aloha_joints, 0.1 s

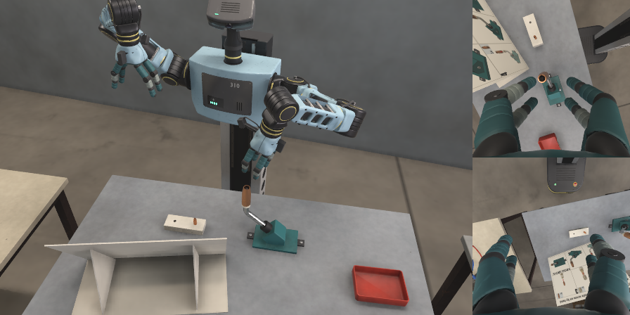R joints 148 32 -109 79 -45 113 138, 411 -170 426, 0 0 -100, 0 100 0, 112, tips 19 -66 131, 19 66 131, -19 66 131, -19 -66 131. L joints 103 53 -73 90 -69 108 -144, 474 231 288, -1 -25 -97, -99 14 -2, 44, tips 19 30 131, 19 -30 131, -19 -30 131, -19 30 131. Torso joints 670. Base. Camera 1244 455 972, -73 -27 -63, -35 94 1
[1.799, 0.921, -1.273, 1.563, -1.208, 1.883, -2.508, 0.39, 0.019, 0.030, 0.131, 0.019, -0.030, 0.131, -0.019, -0.030, 0.131, -0.019, 0.030, 0.131, 2.583, 0.555, -1.908, 1.373, -0.781, 1.965, 2.401, 1.00, 0.019, -0.066, 0.131, 0.019, 0.066, 0.131, -0.019, 0.066, 0.131, -0.019, -0.066, 0.131, 0.670, 0.000, 0.000, 0.000]

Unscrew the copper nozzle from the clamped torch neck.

[1.879, 0.831, -1.430, 1.557, -1.286, 1.878, -2.507, 0.39, 0.019, 0.030, 0.130, 0.019, -0.031, 0.131, -0.019, -0.031, 0.131, -0.019, 0.031, 0.131, 2.583, 0.556, -1.908, 1.374, -0.780, 1.964, 2.402, 1.00, 0.019, -0.066, 0.131, 0.019, 0.066, 0.131, -0.019, 0.066, 0.131, -0.019, -0.066, 0.131, 0.670, 0.000, 0.000, 0.000]
